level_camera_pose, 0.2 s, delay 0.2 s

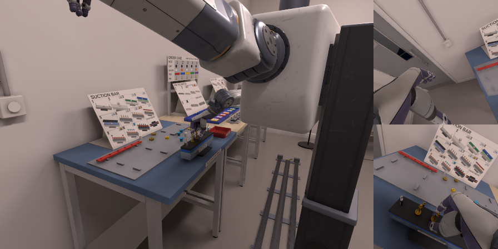R 51 329 914, -11 97 -21, -88 1 48, 3, tips 15 35 125, 16 61 126, 7 45 62, -10 43 56, -22 42 51. L -185 -121 509, 0 100 0, 98 0 -20, 96, tips 15 12 123, 21 -106 124, 4 -106 125, -13 -107 122, -28 -104 102. Base. Camera 1257, 0 28 96, 100 -1 0
R513582478489597479412501548003t500500500i500500500m500500500r500500500l500500500 L454470377500600500598500480096t500500500i500500500m500500500r500500500l500500500 B500500500

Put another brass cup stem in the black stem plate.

R513582478489597479413501548003t500499500i500501500
